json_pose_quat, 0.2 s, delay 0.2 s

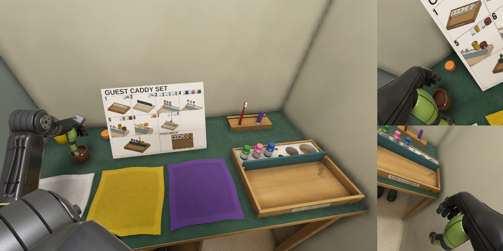R 385 -380 196, 0 -2 -100, 97 24 -1, 42, tips 15 18 124, 21 75 125, 4 75 125, -12 76 122, -28 78 109. L 262 617 130, 0 -2 -100, -74 -67 1, 88, tips 15 5 124, 21 -98 126, 4 -98 125, -13 -99 122, -28 -98 106. Base. Head 30 42. Camera 92 42 611, 64 37 -67, 50 -87 0
{"right": {"position": [0.385, -0.380, 0.196], "rotation": [0.006, 0.618, 0.786, -0.011], "gripper": 0.042, "thumb": [0.015, 0.018, 0.124], "index": [0.021, 0.075, 0.125], "middle": [0.004, 0.075, 0.125], "ring": [-0.012, 0.076, 0.122], "little": [-0.028, 0.078, 0.109]}, "left": {"position": [0.262, 0.617, 0.130], "rotation": [0.006, 0.914, -0.405, 0.005], "gripper": 0.088, "thumb": [0.015, 0.005, 0.124], "index": [0.021, -0.098, 0.126], "middle": [0.004, -0.098, 0.125], "ring": [-0.013, -0.099, 0.122], "little": [-0.028, -0.098, 0.106]}, "base": [0.000, 0.000, 0.000], "head": [0.525, 0.734]}

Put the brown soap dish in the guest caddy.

{"right": {"rotation": [0.005, 0.618, 0.786, -0.011], "thumb": [0.015, 0.017, 0.124], "middle": [0.004, 0.076, 0.125]}, "left": {"position": [0.257, 0.671, 0.082], "rotation": [0.002, 0.925, -0.379, 0.002], "gripper": 0.087, "thumb": [0.015, 0.004, 0.124], "ring": [-0.012, -0.099, 0.122], "little": [-0.028, -0.099, 0.105]}, "head": [0.524, 0.734]}
